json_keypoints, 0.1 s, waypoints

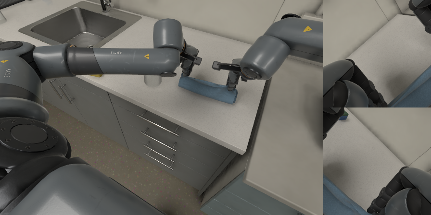R 601 41 80, 6 0 -100, 98 20 6, 0, tips 16 37 125, 24 50 125, 6 49 125, -14 43 56. L 587 201 81, 7 0 -100, -100 6 -7, 0, tips 15 -40 124, 23 -46 123, 6 -50 125, -14 -43 56. Camera 116 37 490, 53 31 -79, 50 -87 0
{"right": {"points": [593.5, 40.0, 199.9, 591.4, 38.6, 79.6, 610.9, 42.6, 80.8], "thumb": [16.2, 36.6, 124.6], "index": [23.7, 50.0, 124.8], "middle": [5.6, 48.8, 124.7], "ring": [-13.5, 42.6, 56.0]}, "left": {"points": [579.2, 201.9, 200.2, 577.3, 202.0, 79.8, 597.3, 200.9, 81.2], "thumb": [14.8, -40.4, 124.2], "index": [23.4, -45.7, 123.3], "middle": [5.6, -49.9, 124.8], "ring": [-13.6, -42.7, 56.2]}}

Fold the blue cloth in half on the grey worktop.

{"right": {"points": [572.1, 38.7, 186.3, 585.5, 40.2, 66.7, 604.7, 44.1, 70.5], "thumb": [20.4, 68.8, 109.9], "index": [22.8, 33.8, 117.9], "middle": [5.6, 35.5, 116.8], "ring": [-13.3, 41.4, 57.1]}, "left": {"points": [556.0, 204.8, 186.8, 570.2, 203.8, 67.2, 589.8, 202.7, 71.3], "thumb": [21.1, -71.3, 110.1], "index": [22.7, -33.2, 116.8], "middle": [5.6, -35.9, 116.6], "ring": [-13.4, -42.2, 56.7]}}
